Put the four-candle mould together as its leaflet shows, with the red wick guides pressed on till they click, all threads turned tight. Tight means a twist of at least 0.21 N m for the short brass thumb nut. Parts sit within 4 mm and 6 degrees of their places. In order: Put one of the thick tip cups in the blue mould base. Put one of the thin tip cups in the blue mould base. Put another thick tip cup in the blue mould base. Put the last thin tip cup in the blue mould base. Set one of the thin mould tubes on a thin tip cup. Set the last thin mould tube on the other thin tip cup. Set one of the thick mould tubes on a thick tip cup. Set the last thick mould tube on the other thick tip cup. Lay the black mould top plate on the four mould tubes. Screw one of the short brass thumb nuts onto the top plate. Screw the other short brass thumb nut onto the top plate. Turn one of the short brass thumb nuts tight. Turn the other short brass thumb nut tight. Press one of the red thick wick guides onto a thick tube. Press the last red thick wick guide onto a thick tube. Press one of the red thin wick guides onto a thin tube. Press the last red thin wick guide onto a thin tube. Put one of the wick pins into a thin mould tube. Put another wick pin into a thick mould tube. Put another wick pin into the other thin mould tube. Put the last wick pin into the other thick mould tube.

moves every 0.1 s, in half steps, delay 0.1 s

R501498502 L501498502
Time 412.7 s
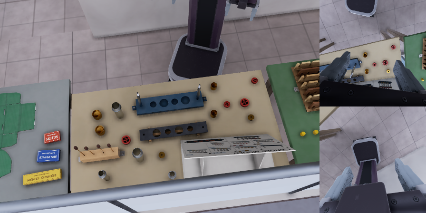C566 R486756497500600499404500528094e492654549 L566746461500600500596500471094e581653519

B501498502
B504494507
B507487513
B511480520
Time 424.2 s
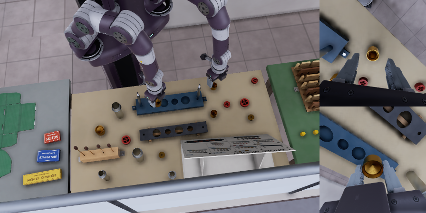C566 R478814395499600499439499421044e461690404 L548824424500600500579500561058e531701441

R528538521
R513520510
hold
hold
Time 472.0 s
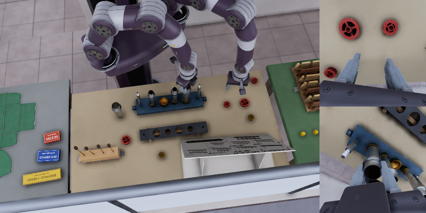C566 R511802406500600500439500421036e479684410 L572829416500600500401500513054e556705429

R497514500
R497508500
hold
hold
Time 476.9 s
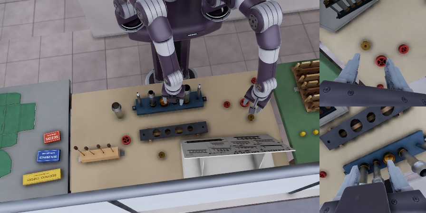C566 R497801388500600500401500514062e479684418 L585812384500600500421500562054e572694415

R497500502 L497500502
R498510501e500512500 L498510501e500512500
R498526501e500530500 L498526501e500530500
R498540501e500542500 L498540501e500542500
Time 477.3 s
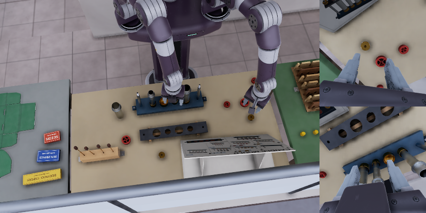C566 R497802388500600500401500514062e479685418 L585813384500600500421500562054e572695415

R498546501e500548497 L498546501e500548497
R498548501e502548496 L498546501e500548497
R498538504e500540500 L498536501e500540500
R498524504e498528504 L500522503e500528503
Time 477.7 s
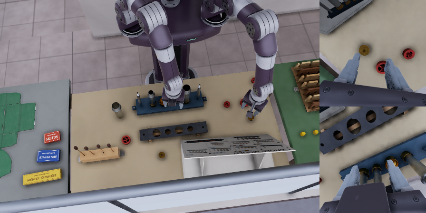C566 R497812388500600500401500514062e479695417 L585823384500600500421500562054e573705415

hold
hold
hold
hold
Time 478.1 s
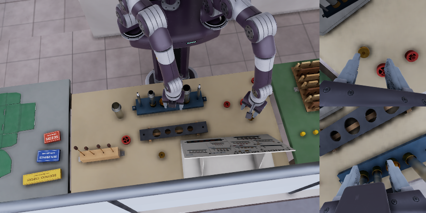C566 R497815388500600500401500514062e479698418 L585826384500600500421500562054e572708415

hold
R486478498 L510502497
R471458492 L522506496500498500500
R445454484 L524506495500496500500
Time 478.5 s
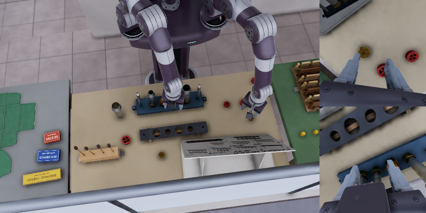C566 R496814388500600500401500514062e478697418 L586826384500600500421500562054e573708415

R423460478 L521504494
R409470476 L510500497
R402478476 L503498500
R398482481 L498498501499500498500
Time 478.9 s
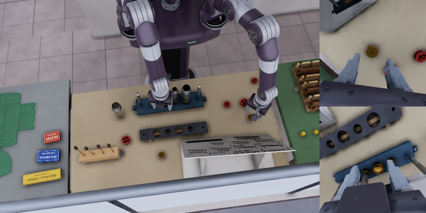C566 R481805383501600500401501514062e467691419 L591828382499600501420499561054e576711415

R399484488
R398484497500498503500
R396482505
R398482514
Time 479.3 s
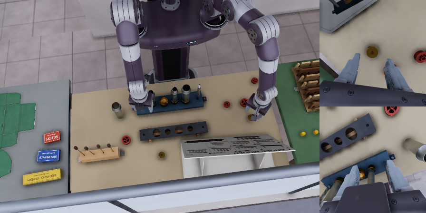C566 R460802380501600500401501513062e455688419 L591828382500600500420500561054e576711415

R400486523
R405492526
R412498526
R434510519
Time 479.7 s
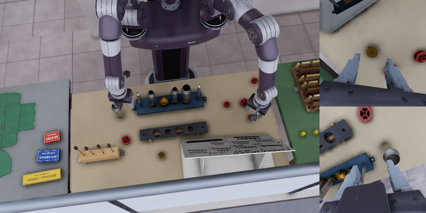C566 R436799384501600500401501513062e441685424 L591828382500600500420500561054e576711415

R460518513
R480514507
R495504504500500500500
hold
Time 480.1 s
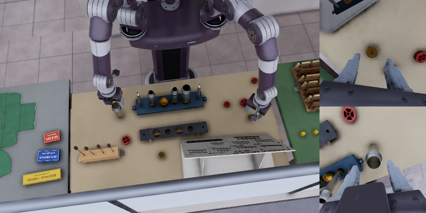C566 R429802386500600500401500513062e438687423 L591828382500600500420500561054e576711415

hold
hold
hold
R496514505
R495530506
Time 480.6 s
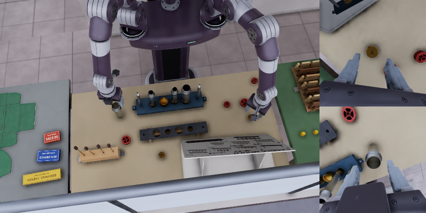C566 R429802386500600500401500513062e438687423 L591828382500600500420500561054e576711415

R496538505
R498536504
R498530504
R500522503
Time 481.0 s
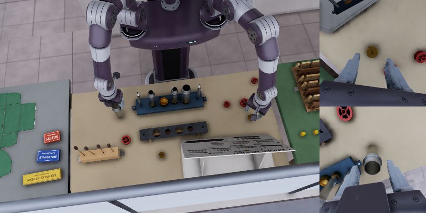C566 R428809387500600501401500513062e436692419 L591828382500600500420500561054e576711415

R500512503
hold
hold
R500498503500500500460
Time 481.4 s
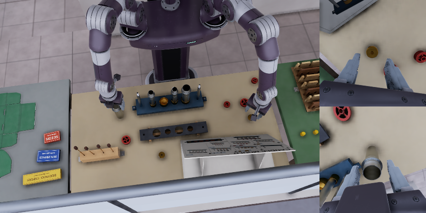C566 R428813387500600500401500513062e436694417 L591828382500600500420500561054e576711415

R501498502500500500460
R501498502500500500460
R500498503500500500490
R500498503500500500490
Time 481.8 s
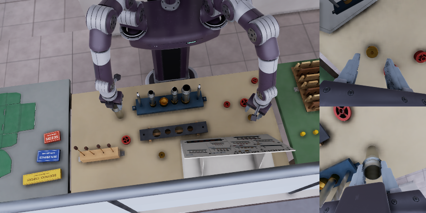C566 R428813387500600500401500513036e436694417 L591828382500600500420500561054e576711415

R498498501498500501490
hold
hold
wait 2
R504472499500502500500
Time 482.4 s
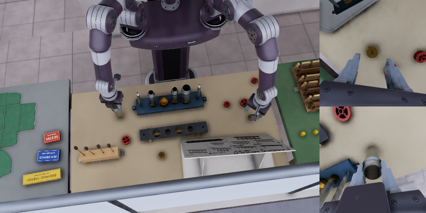C566 R428813387500600500401500513036e436694417 L591828382500600500420500561054e576711415

R514444495500504500500
R535426486500508500500
R556420478502512499500
R570422470502514499500
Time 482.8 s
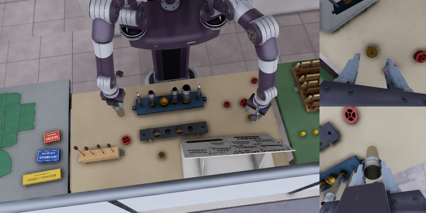C566 R433801385499600500402499517036e440688422 L591828382500600500420500561054e576711415

R578428467499516498500
R581432472499516498500
R584430482502514499500
R583428498502514499500
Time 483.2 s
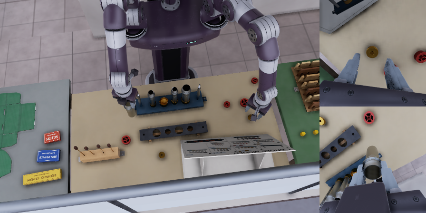C566 R450785379499600500404499529036e449680427 L591828382500600500420500561054e576711415

R582426513499514498500
R577428532499514498500
R570432547502514499500
R563446558502514499500
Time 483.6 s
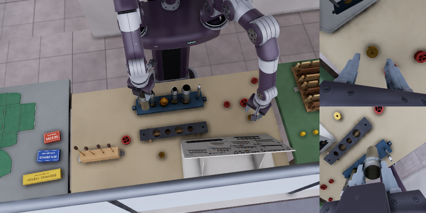C566 R467770383499600499408499539036e456674437 L591828382500600500420500561054e576711415

R558468561502512499500
R549508556502512499500
R539548546500512497500e516502495
R527580532500514497500e521514472
